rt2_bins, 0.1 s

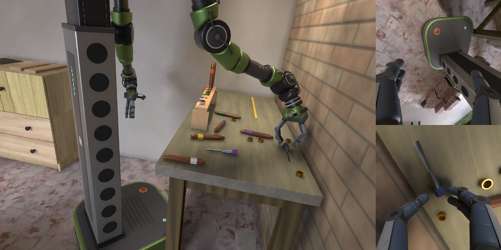R 517 -461 794, -6 -6 -100, -40 91 -3, 35, tips 0 -27 145, 12 26 147, -12 25 146. L 139 286 689, -20 -33 -92, -16 -92 36, 126, tips 0 75 145, 12 -74 147, -12 -74 147. Base. Camera -302 -886 1181, 54 74 -39, 82 -56 8

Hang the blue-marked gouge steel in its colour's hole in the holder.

0 127 128 124 128 128 128 184 128 128 128 128 128 128 128 128 128 128 128 128 128 128 128 0 128 128 128 128 128 128 128 128 128 128 128 128
